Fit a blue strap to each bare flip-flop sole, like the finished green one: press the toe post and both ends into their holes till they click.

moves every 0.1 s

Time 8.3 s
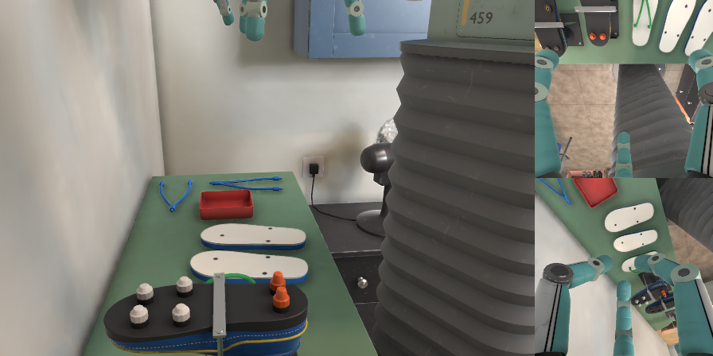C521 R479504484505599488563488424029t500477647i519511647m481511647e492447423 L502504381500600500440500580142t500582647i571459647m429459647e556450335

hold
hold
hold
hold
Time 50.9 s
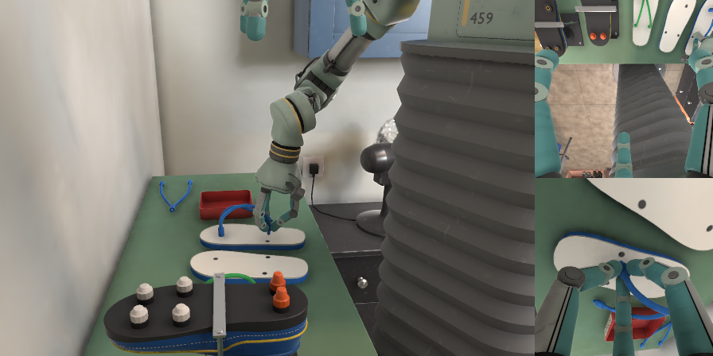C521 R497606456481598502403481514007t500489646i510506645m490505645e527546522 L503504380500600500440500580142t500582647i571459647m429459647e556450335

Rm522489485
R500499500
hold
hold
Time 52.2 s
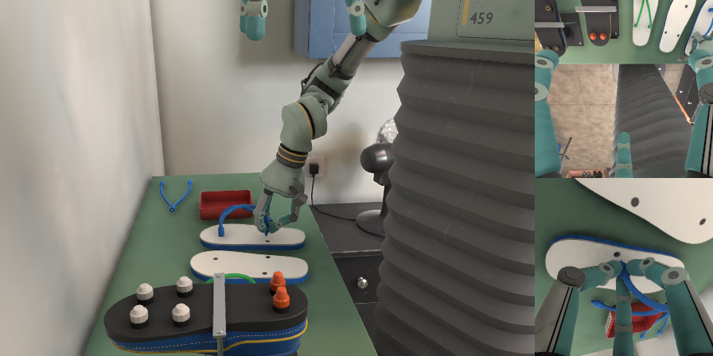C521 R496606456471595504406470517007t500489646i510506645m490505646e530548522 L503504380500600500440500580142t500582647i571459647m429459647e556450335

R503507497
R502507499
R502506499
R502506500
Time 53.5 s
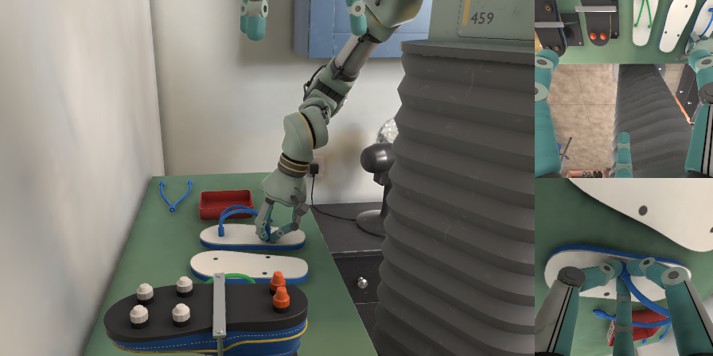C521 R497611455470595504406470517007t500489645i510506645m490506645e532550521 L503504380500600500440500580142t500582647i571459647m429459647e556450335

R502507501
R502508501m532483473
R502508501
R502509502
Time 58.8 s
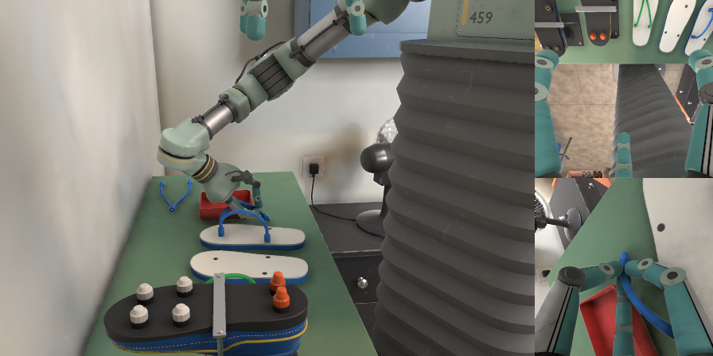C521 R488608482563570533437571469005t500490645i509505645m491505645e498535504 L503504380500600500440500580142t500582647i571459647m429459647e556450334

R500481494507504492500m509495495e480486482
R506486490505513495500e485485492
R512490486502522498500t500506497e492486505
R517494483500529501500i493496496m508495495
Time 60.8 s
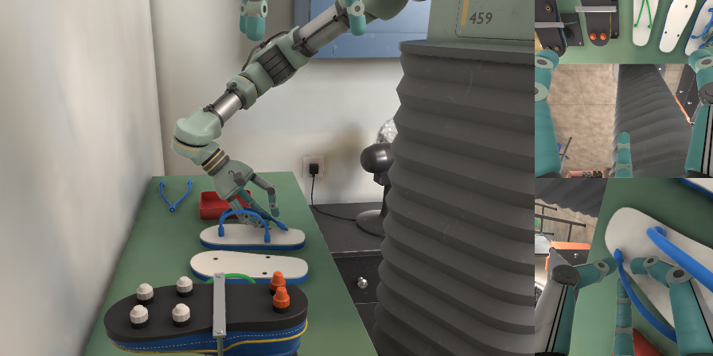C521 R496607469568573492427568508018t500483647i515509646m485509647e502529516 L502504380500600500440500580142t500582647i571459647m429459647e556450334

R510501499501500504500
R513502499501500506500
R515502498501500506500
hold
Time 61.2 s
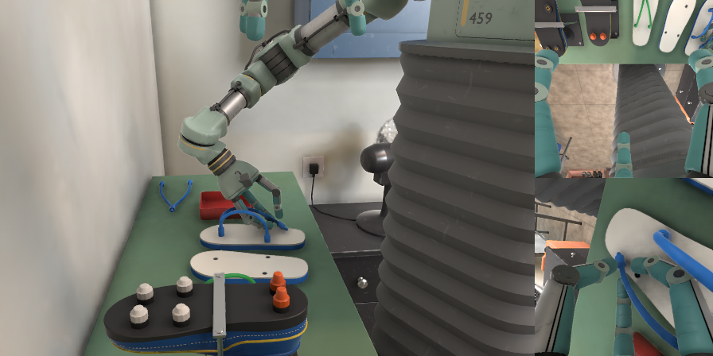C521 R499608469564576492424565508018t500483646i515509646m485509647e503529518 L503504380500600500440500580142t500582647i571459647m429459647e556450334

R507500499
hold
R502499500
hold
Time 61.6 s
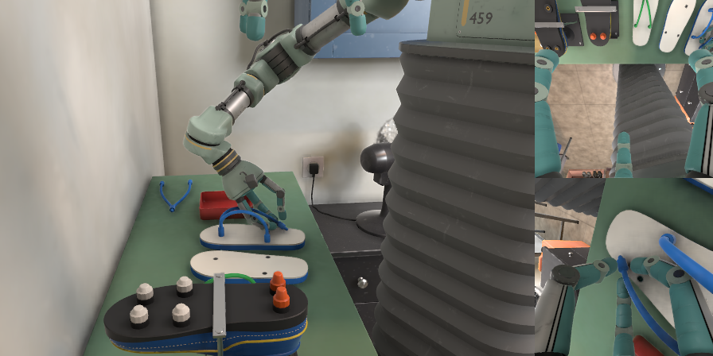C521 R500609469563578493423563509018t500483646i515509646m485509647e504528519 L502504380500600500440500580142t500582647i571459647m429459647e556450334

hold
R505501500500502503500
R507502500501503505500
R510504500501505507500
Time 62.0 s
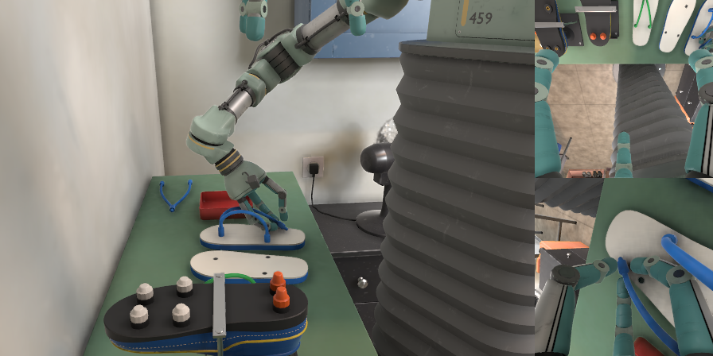C521 R501609469561579492422562510018t500483646i515509646m485509647e504528520 L502504380500600500440500580142t500582647i571459647m429459647e556450334

R509504500501505508500
R508503500
hold
hold
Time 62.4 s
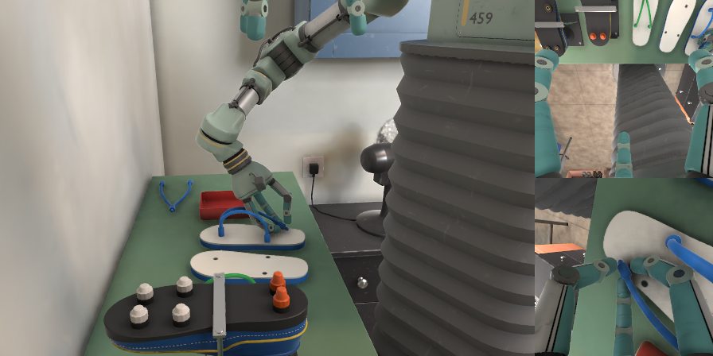C521 R503611469555583490418556514018t500483646i515509646m485509647e506527524 L503504380500600500440500580142t500582647i571459647m429459647e556450334

Rt500504500i497498500m504497500
Rt500505500m505497500
Rt500505500i496498500
Rt500505500i496498500m506497499
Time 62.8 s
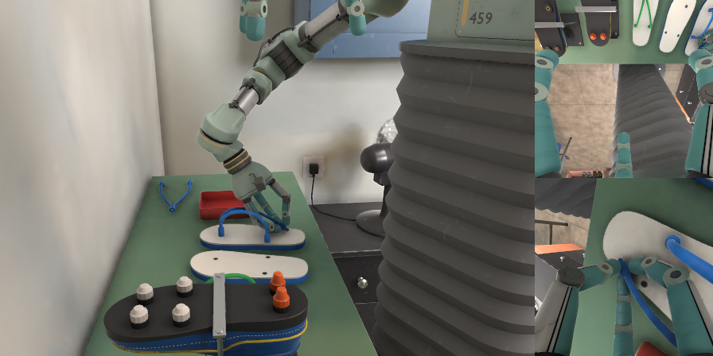C521 R502611469555583490418556514012t500487647i513507647m488507648e506527524 L502504380500600500440500580142t500582647i571459647m429459647e556450334

Rt500503499i496498498m506497497
Rt500510495i487492492m515492491
Rt500516490i478488485m522487484
Rt500518488i476487483m524486482
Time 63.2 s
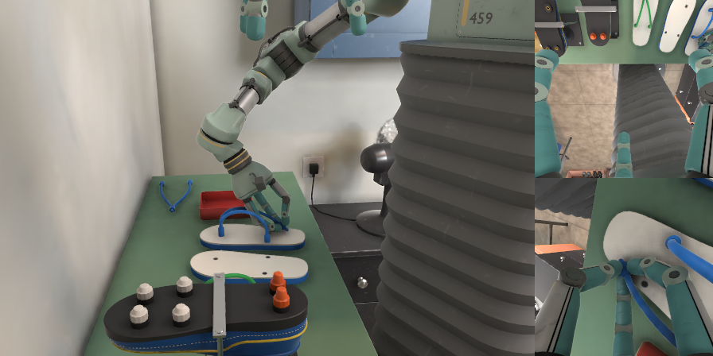C521 R503611469555583490418556514008t500489646i512506646m490505646e506527524 L503504380500600500440500580142t500582647i571459647m429459647e556450334

Rt500517489i477488484m523487483
Rt500516490
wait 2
R500496501501499504500
R499494501501497508500
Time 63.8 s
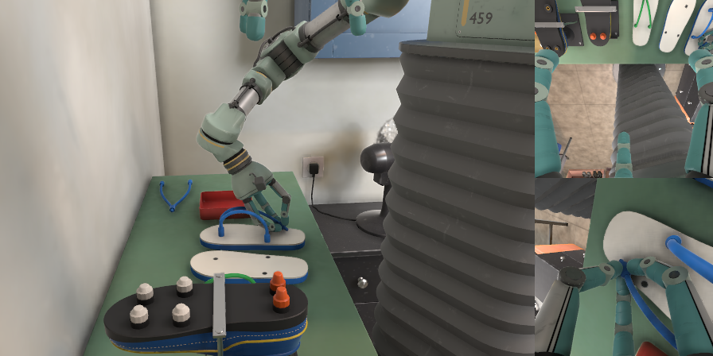C521 R503611469555583490418556514007t500490645i512506646m490505646e506527524 L503504380500600500440500580142t500582647i571459647m429459647e556450334

R498492501502493515500
R498490501503490521500
R498489501503486528500e506487514
R498489501502484533500
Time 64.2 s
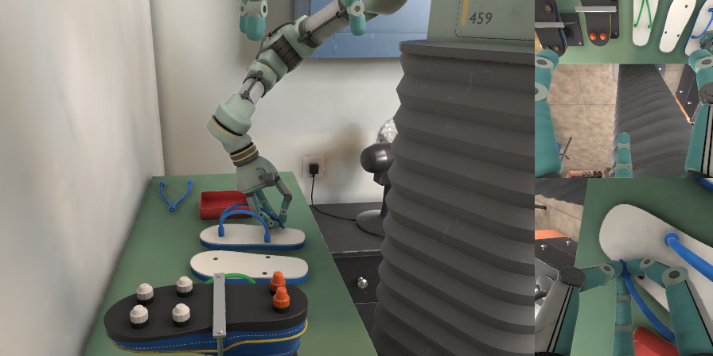C521 R501609469539592497408540507007t500490645i512506646m490505646e507523527 L502504380500600500440500580142t500582647i571459647m429459647e556450334

R498489502500481536500
R497490502498480537500
R497491502497479536500
R497493502495480534500
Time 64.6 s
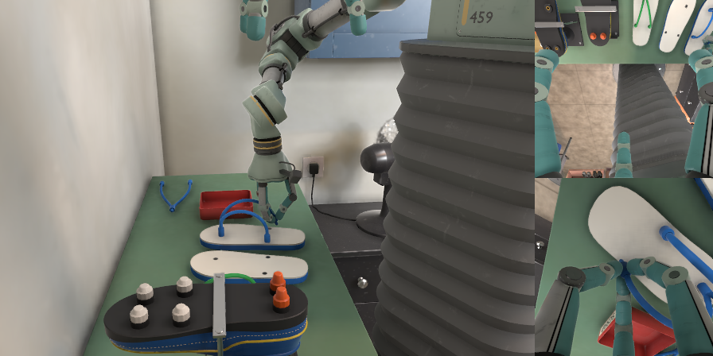C521 R499607470503600500401503488007t500490645i512506646m490505646e511519533 L503504380500600500440500580142t500582647i571459647m429459647e556450334

R497494502494482530500
R497496502494484525500
R498497501495487518500
R498498501497490513500
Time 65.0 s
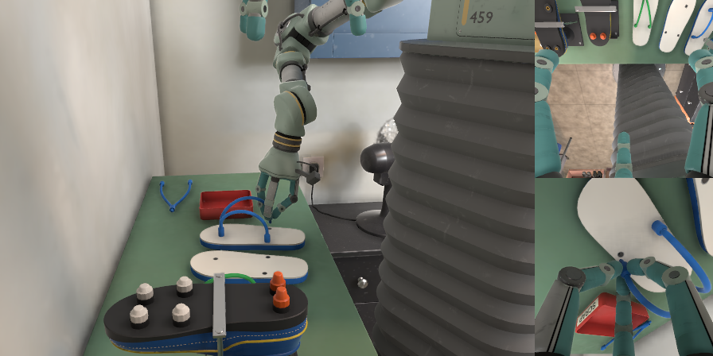C521 R497606471478597493407477473007t500490645i512506646m490505646e515516537 L503504380500600500440500580142t500582647i571459647m429459647e556450334

R499499501498494508500
Rt500516491i476489484m523488484
hold
hold
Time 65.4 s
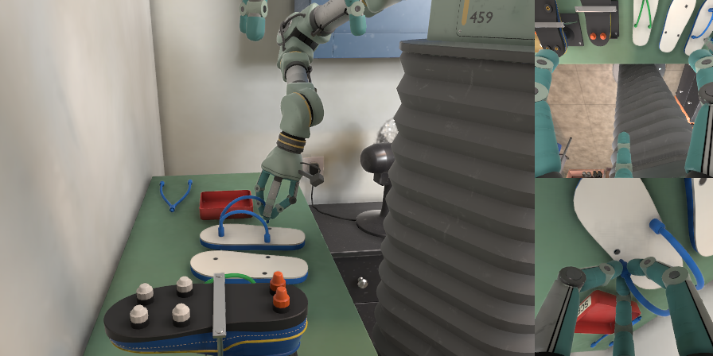C521 R496606471470595489411468467007t500490645i511506646m490505646e516516539 L502504380500600500440500580142t500582647i571459647m429459647e556450334

hold
R501498500
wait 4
R501498500
hold
hold
R504500498m524489484
R507501497
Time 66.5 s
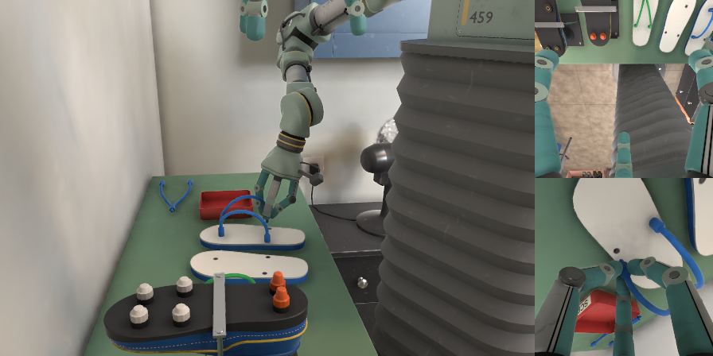C521 R496606471470595489411468467007t500490645i511506646m490505646e516515539 L503504380500600500440500580142t500582647i571459647m429459647e556450334

R507504497
R505506498
R503507499
R502506500
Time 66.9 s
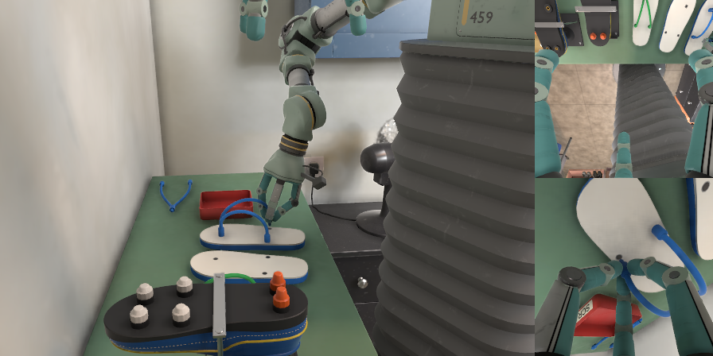C521 R498607470470595489411468467007t500490645i511506646m490506646e517518538 L503504380500600500440500580142t500582647i571459647m429459647e556450334

R501505500
R501505501
R502505501
R502505501
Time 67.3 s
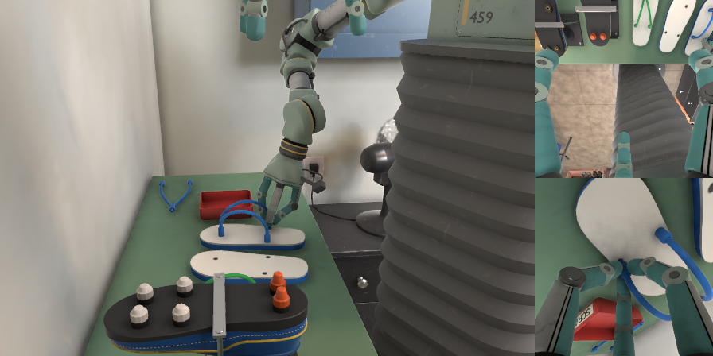C521 R497609470470595489411468467007t500490645i511506646m490506646e518519538 L503504380500600500440500580142t500582647i571459647m429459647e556450334

hold
hold
R502501500
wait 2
R502502500t500522486i468484474m532484474
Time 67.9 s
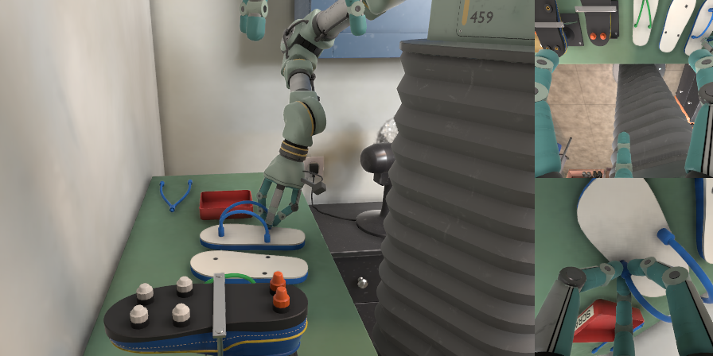C521 R498610471470595489411468467007t500490645i511507646m490506646e518520538 L503504380500600500440500580142t500582647i571459647m429459647e556450335

R502504500t500523484i466483471m533483471
R502505500m534483471
R502506501i466482471
R502506501
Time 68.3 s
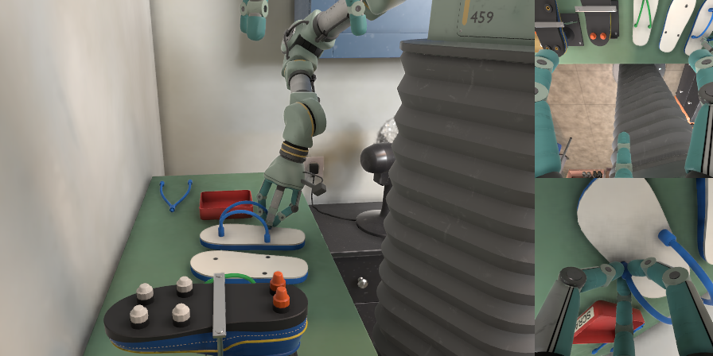C521 R498611471470595489411468467006t500492644i511507645m490506646e519520538 L503504380500600500440500580142t500582647i571459647m429459647e556450335

R502507501
R502508501
R502508501
R502508502
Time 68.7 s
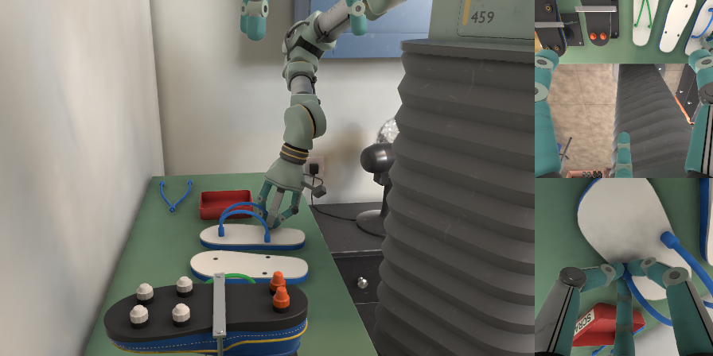C521 R498612471470595489411468467006t500492644i511507645m491507646e519521538 L503504380500600500440500580142t500582647i571459647m429459647e556450335

R502509502
Rt500522484i468480472m533480470
hold
hold
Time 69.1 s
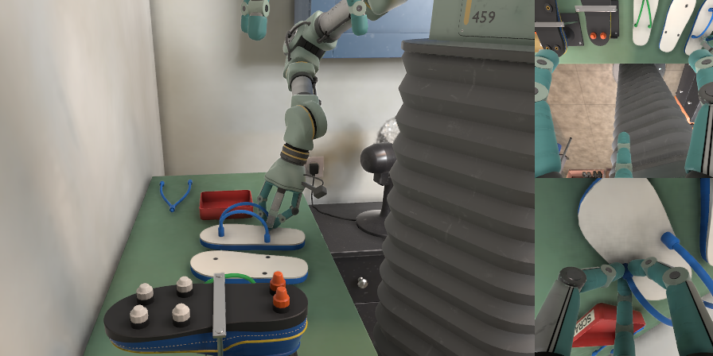C521 R498612471469594489412467467006t500492643i511507645m491507646e519521538 L503504380500600500440500580142t500582647i571459647m429459647e556450335

R501502500t500517490i474484481m526484480
R500496499t500506497i490494495m510494495
R501494499t500499500i500501500m499500500
R502492500t500498500i501501500m499501500
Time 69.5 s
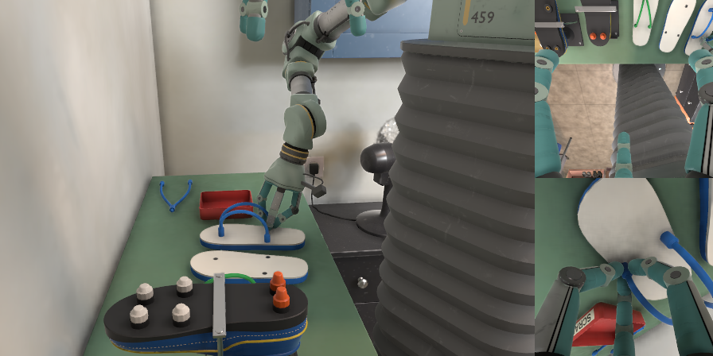C521 R498612471470595489411468467009t500490644i512508646m490507646e519521538 L502504380500600500440500580142t500582647i571459647m429459647e556450335

R506490501t500498499i502502500m498502500
R511485503t500498499i502502499m498502499
R519479505
R522473508500498500500t500496501i503501500m495502500
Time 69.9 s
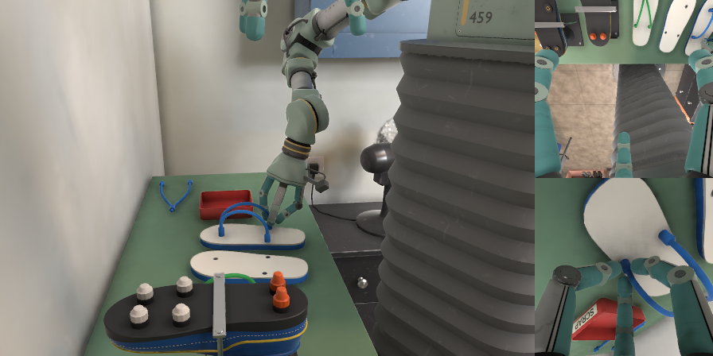C521 R500608471470595489411468467014t500488644i515510645m487509646e519518539 L503504380500600500440500580142t500582647i571459647m429459647e556450334

R513470510502491498500t500492502i504501501m494503501
R499469510504481495500t500492502i504501501
R483468511506471494500t500494502
R474467512507463493500t500497501m498500500
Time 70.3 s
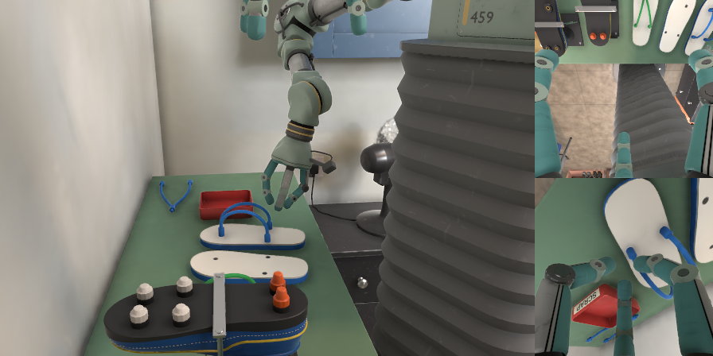C521 R502600474475596488416472453026t500480646i518511646m482512647e513506540 L503504380500600500440500580142t500582647i571459647m429459647e556450335

R468468514508459494500t500498501
R466469515509458495500
R464472516509457497500
R463474516509457498500
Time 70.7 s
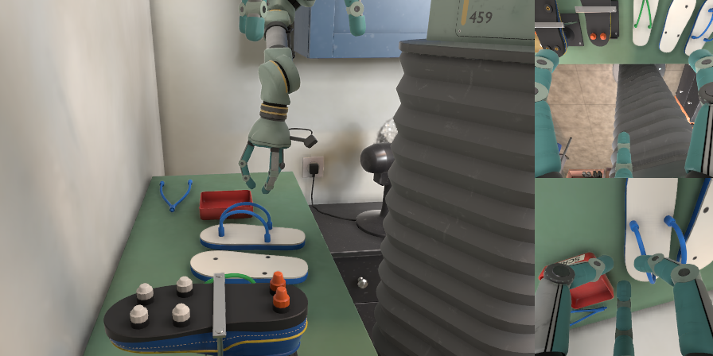C521 R492591479486598489442483420028t500478647i519511646m481511647e506488539 L502504380500600500440500580142t500582647i571459647m429459647e556450334

R461478516508456499500
R459481517508456500500
R458484518507455501500
R457487519506455501500
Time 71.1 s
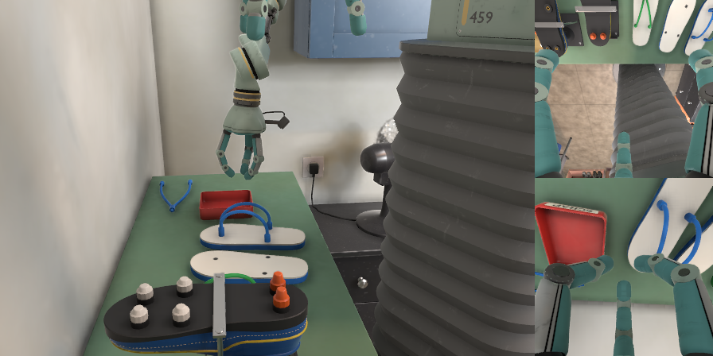C521 R479585484491599492483491402028t500478647i519511646m481511647e504480538 L503504380500600500440500580142t500582647i571459647m429459647e556450334

R456490519506455502500
R455492519505455502500
R456496519505455502500
R457499519504455501500
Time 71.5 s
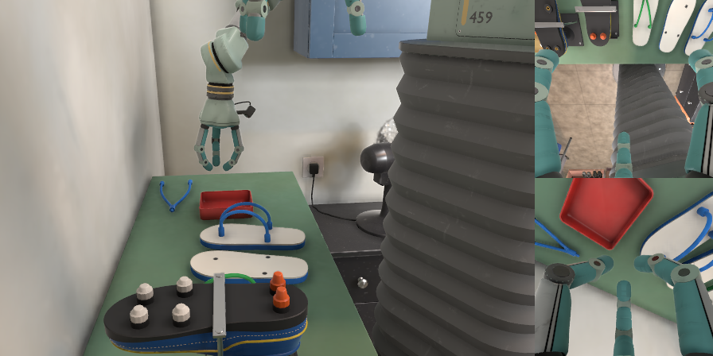C521 R465583489493600494529496404028t500478647i519511646m481511647e504482538 L503504380500600500440500580142t500582647i571459647m429459647e556450334

R460503518504455501500
R462507517503455501500
R465511516503455501500
R468515515503455500500
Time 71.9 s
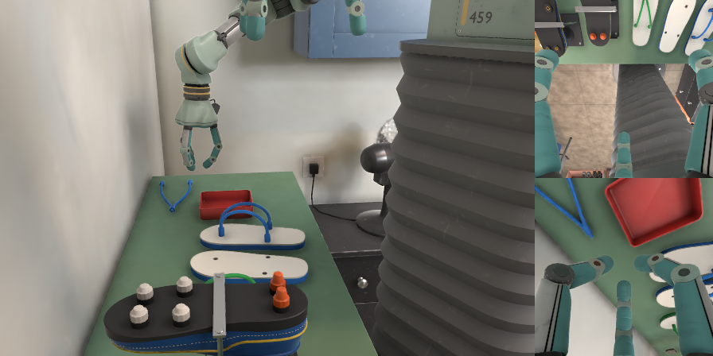C521 R452585494495600494569499427028t500478647i519511646m481511647e505494537 L502504380500600500440500580142t500582647i571459647m429459647e556450334

R471518513504454500500
R474522511504455499500
R477524510504456499500
R480526508504459499500
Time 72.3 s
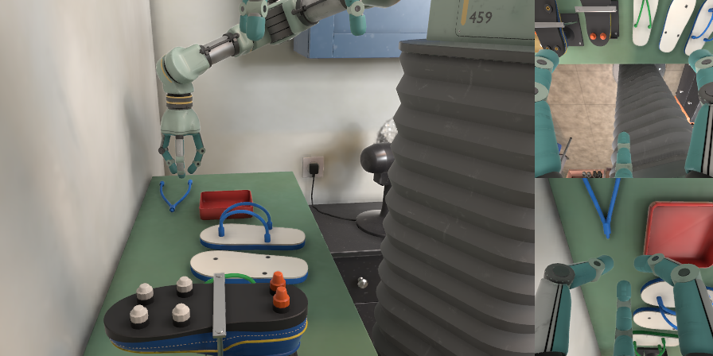C521 R443591498498600496594500466028t500478647i519511646m481511647e504509532 L503504380500600500440500580142t500582647i571459647m429459647e556450334

R483528507504467500500
R486530506503476500500
R490528505502486500500
R493524503
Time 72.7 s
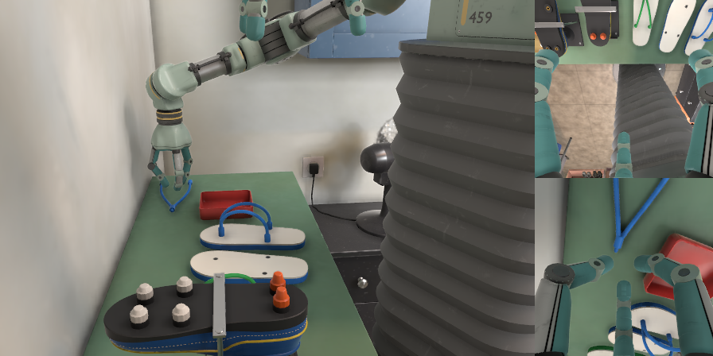C521 R438601500500600499600500496028t500478647i519511646m481511647e502519524 L502504380500600500440500580142t500582647i571459647m429459647e556450334

R496515502
hold
hold
R502499500
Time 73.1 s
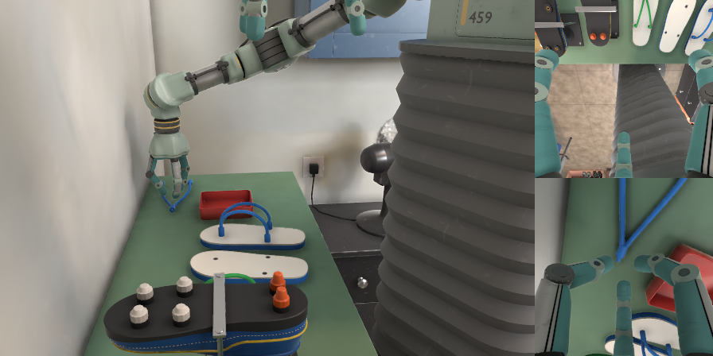C521 R437605501500600499600500498028t500478647i519511646m481511647e501522521 L502504380500600500440500580142t500582647i571459647m429459647e556450334

hold
hold
hold
R502510500
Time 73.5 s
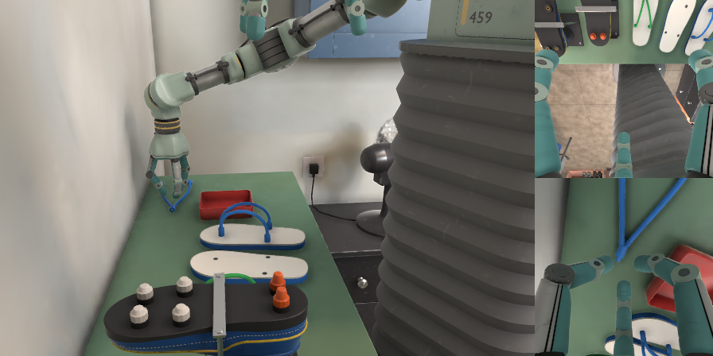C521 R437605501500600500600500498028t500478647i519511646m481511647e501522521 L503504380500600500440500580142t500582647i571459647m429459647e556450334

R502521501
R502528500
R501526501
R501519500
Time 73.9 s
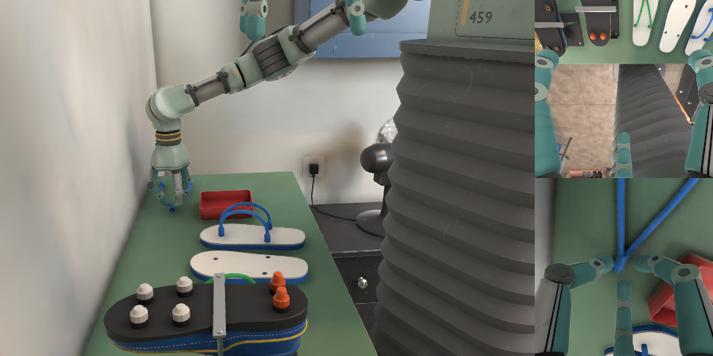C521 R437613501500600499600500498028t500478647i519511646m481511647e501527517 L502504380500600500440500580142t500582647i571459647m429459647e556450334

R501512500
hold
hold
hold
